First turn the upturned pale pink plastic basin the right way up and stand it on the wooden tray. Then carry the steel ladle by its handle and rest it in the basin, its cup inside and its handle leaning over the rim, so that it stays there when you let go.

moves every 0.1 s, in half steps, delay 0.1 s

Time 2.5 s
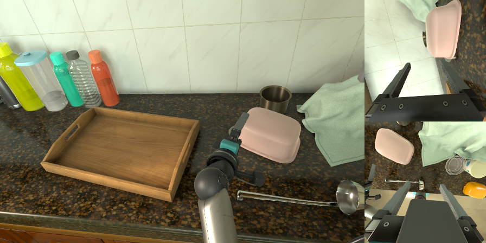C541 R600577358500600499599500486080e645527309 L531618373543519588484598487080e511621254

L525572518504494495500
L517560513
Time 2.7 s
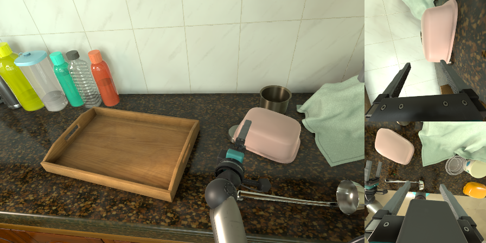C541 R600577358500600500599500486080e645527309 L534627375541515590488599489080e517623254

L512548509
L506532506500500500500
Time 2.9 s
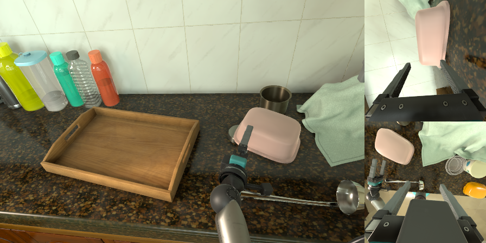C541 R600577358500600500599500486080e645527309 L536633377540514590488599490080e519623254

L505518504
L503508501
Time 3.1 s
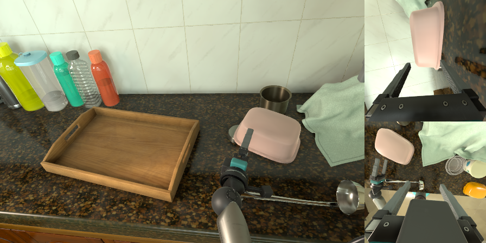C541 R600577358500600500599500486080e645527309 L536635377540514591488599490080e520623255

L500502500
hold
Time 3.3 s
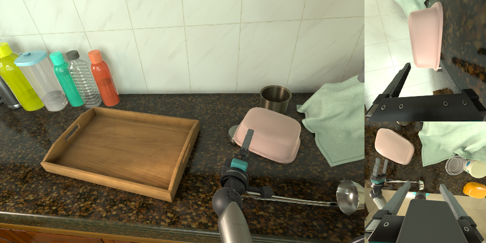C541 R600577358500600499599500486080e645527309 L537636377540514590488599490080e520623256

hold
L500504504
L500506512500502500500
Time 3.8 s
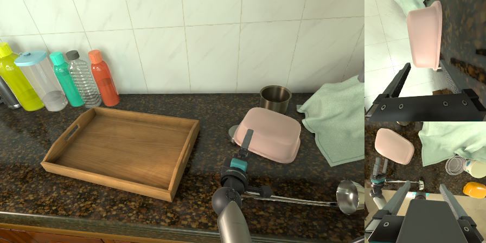C541 R600577358500600499599500486080e645527309 L537637378540514590488599490080e520623257

L507506519
L510504517500502500500
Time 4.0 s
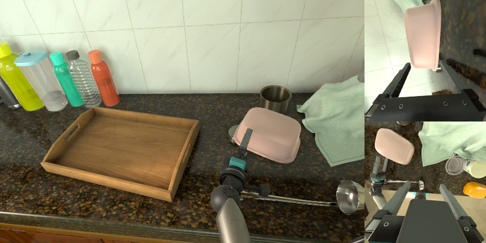C541 R600577358500600499599500486080e645527309 L537638380541514590488599490080e520623259

L511498515
L509492511502500499500
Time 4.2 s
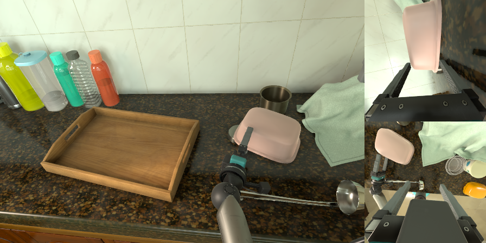C541 R600577358500600499599500486080e645527309 L538639382542514590487599490080e521623261

L504482507505500497500
L502472503507500496500
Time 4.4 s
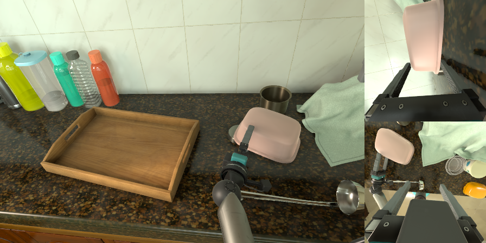C541 R600577358500600499599500486080e645527309 L539638384542513590488599491080e521623263

L502464503510502494500
L502460503511504491492
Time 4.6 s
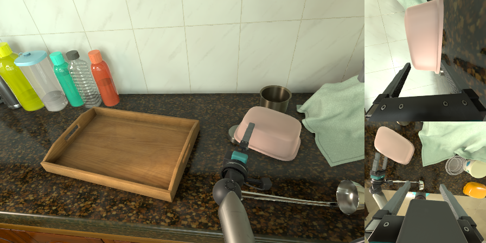C541 R600577358500600499599500486080e645527309 L539636384542511590489599493080e521623263

L504458507513506490500
L505456513512508488488
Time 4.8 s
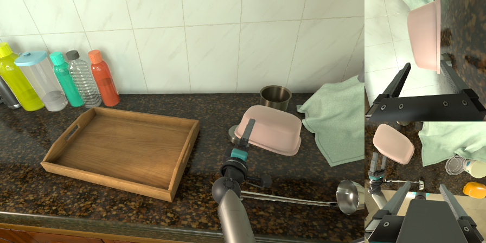C541 R600577358500600499599500486080e645527309 L539631385544505590492600498076e522623263

L509462520512510488500
L514468524512512488492
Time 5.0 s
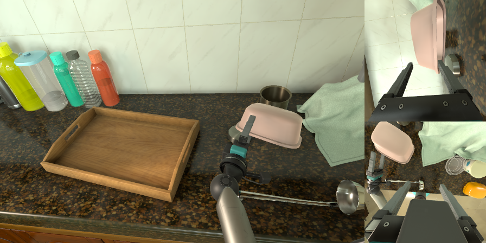C541 R600577358500600499599500486080e645527309 L540626386546499589497600503064e522623266

L519476528507512489500
L519484533507510491492
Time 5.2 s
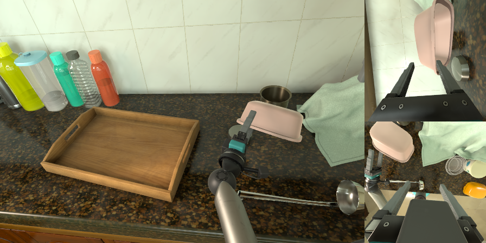C541 R600577358500600500599500486080e645527309 L541622388550493586501600507056e523623270

L519492533506506494500
L521496532502502496493
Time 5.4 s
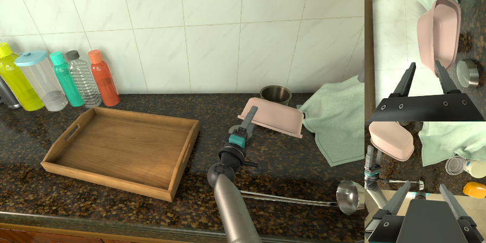C541 R600577358500600500599500486080e645527309 L543620392553489584505599510048e524621275

L520498530501500497500
L518500527502500499491
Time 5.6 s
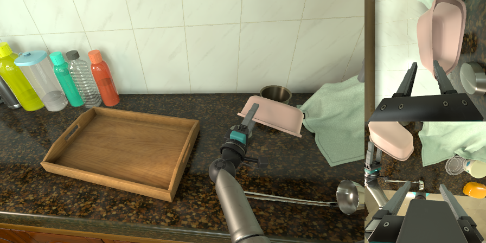C541 R600577358500600500599500486080e645527309 L546620396554487583507599511041e526620279

L513504518
L507504512500500500490
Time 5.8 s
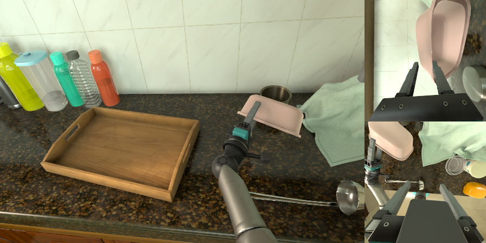C541 R600577358500600500599500486080e645527309 L548620399554486583508599512032e527619282

L504504507
L503498505500500500487
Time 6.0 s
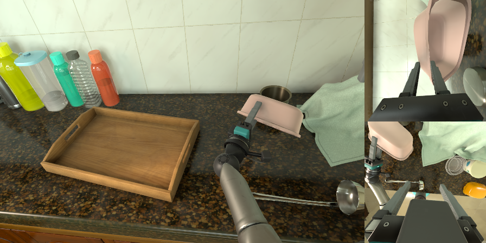C541 R600577358500600500599500486080e645527309 L549620400554486583508599512023e528619284

L504492507
L506494510498500504491
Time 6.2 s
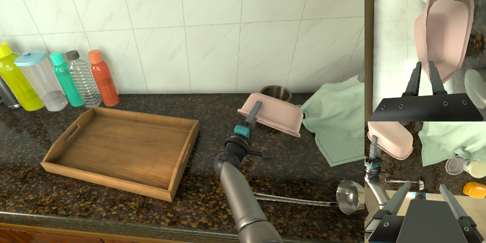C541 R600577358500600500599500486080e645527309 L549619401554485583509599513018e529619285

L509492516496500505493
L511488519496500505494
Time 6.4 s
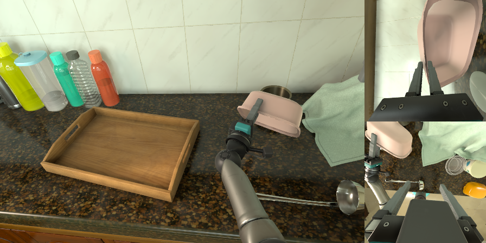C541 R600577358500600500599500486080e645527309 L550617402554484583509599513012e529618286

L511486519
L511474519
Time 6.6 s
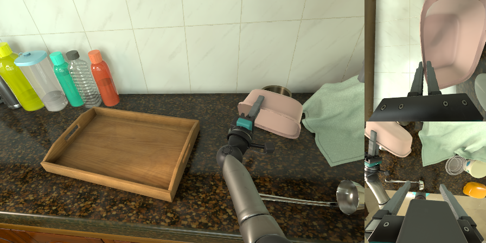C541 R600577358500600500599500486080e645527309 L551615404554485583509599512007e529617287

L506456510496498505500
L500446500493498504500
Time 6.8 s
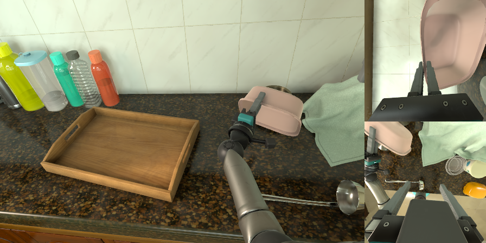C541 R600578358500600499599500486080e645527309 L552613406554486583508599512007e529617289

L498450497495500503500
L499462498497502502500
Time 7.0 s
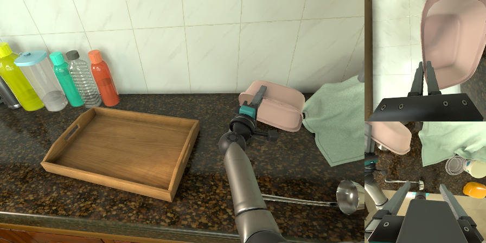C541 R600577358500600499599500486080e645527309 L553607406554490584506599509007e525617288

L499480498
L499492498
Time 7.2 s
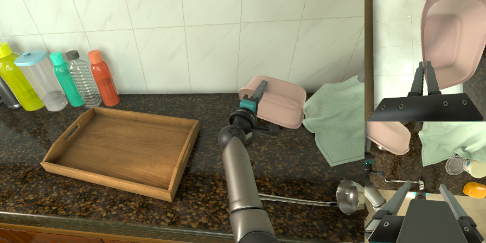C541 R600577358500600499599500486080e645527309 L552603406554492584505600507007e522616288

hold
hold
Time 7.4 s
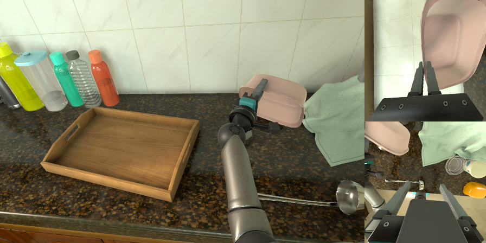C541 R600577358500600499599500486080e645527309 L552602406555492583505600507007e522616288

L496496498504500507500
L490492494508500514500
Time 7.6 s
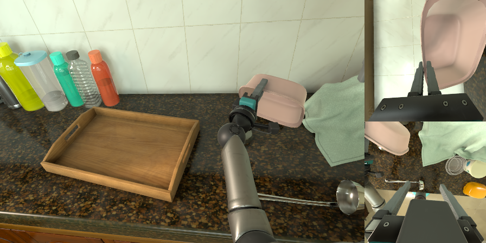C541 R600577358500600499599500486080e645527309 L552602406555492583504600507007e522616288

L481484491515502526500
L472476488521504539500
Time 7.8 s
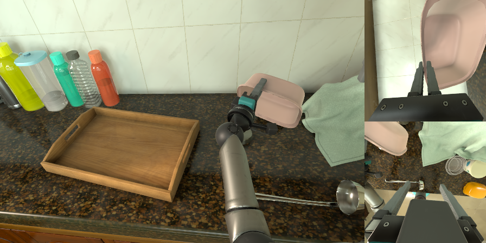C541 R600577358500600499599500486080e645527309 L551601405555492583497599511007e520616288

L463472485524506549500
L461472481527506554500
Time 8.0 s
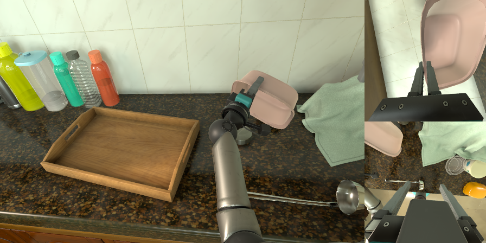C541 R600577358500600499599500486080e645527309 L547598404558495582481596520007e516615288

L458476480527506558500
L456478480526508559500
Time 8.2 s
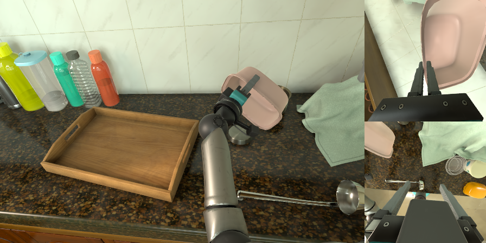C541 R600577358500600499599500486080e645527309 L543595401560499580461587530007e510613288

L453480479523508559500
L453484479523508559500
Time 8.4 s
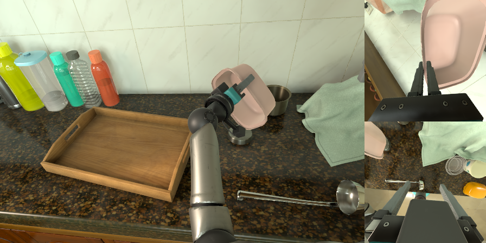C541 R600577358500600499599500486080e645527309 L538592399562506578444573539007e504610287

L454488481521510560500
L452488482518512559500
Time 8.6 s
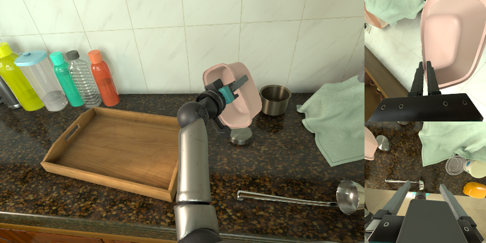C541 R600577358500600499599500486080e645527309 L533591397562514577430555546007e497607287

L451490480517512560500
L450492478514512559500
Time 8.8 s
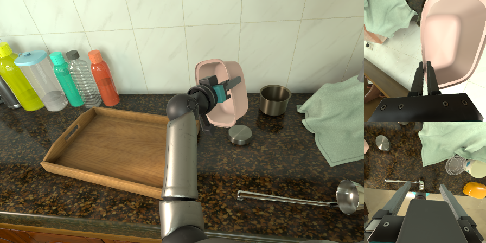C541 R600577358500600499599500486080e645527309 L527590395561523576422535552007e491603286

L450494478511514558500
L448496479511516558500
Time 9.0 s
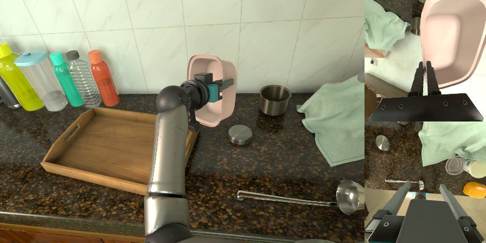C541 R600577358500600499599500486080e645527309 L522589392558533574419514557007e485598285

L447498478509516559500
L445498477507518559500
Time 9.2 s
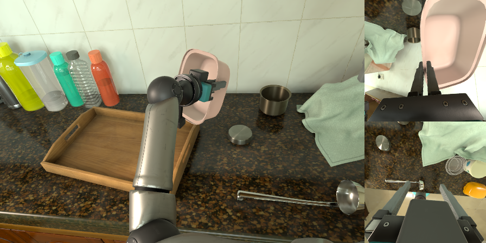C541 R600577358500600499599500486080e645527309 L516589390554543572422493562007e480592285

L442500476505520560500
L438502474502520559500
